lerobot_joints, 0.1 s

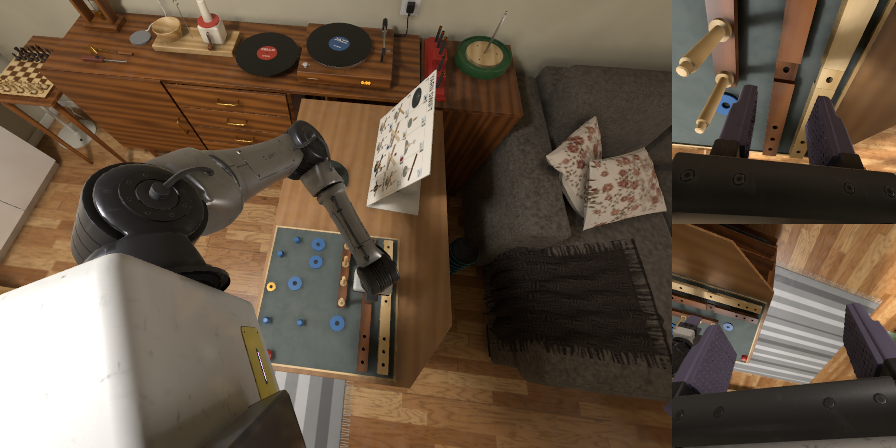R joints 89 46 -81 98 90 -98 52, 546 -251 514, 0 0 -100, 0 -100 0, 94. L joints 45 36 -97 111 43 -75 -38, 321 128 131, 0 0 -100, 85 -52 0, 44. Torso joints 543. Base. Head 66 68. Camera 184 52 907, 16 35 -92, 91 -41 0
{"right_j1.pos": 89.1, "right_j2.pos": 46.4, "right_j3.pos": -81.4, "right_j4.pos": 98.0, "right_j5.pos": 90.4, "right_j6.pos": -98.0, "right_j7.pos": 51.6, "right_grip.pos": 100, "left_j1.pos": 44.9, "left_j2.pos": 36.5, "left_j3.pos": -96.6, "left_j4.pos": 110.8, "left_j5.pos": 42.6, "left_j6.pos": -74.6, "left_j7.pos": -38.0, "left_grip.pos": 47, "t1.pos": 542.9, "forward.pos": 0.0, "left.pos": 0.0, "turn_left.pos": 0.0, "pan.pos": 65.9, "tilt.pos": 67.7}

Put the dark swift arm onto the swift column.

{"right_j1.pos": 89.0, "right_j2.pos": 46.4, "right_j3.pos": -81.4, "right_j4.pos": 98.0, "right_j5.pos": 90.4, "right_j6.pos": -97.9, "right_j7.pos": 51.6, "right_grip.pos": 100, "left_j1.pos": 41.8, "left_j2.pos": 32.3, "left_j3.pos": -97.4, "left_j4.pos": 103.5, "left_j5.pos": 39.8, "left_j6.pos": -71.3, "left_j7.pos": -38.1, "left_grip.pos": 47, "t1.pos": 543.0, "forward.pos": 0.0, "left.pos": 0.0, "turn_left.pos": 0.0, "pan.pos": 65.8, "tilt.pos": 67.7}
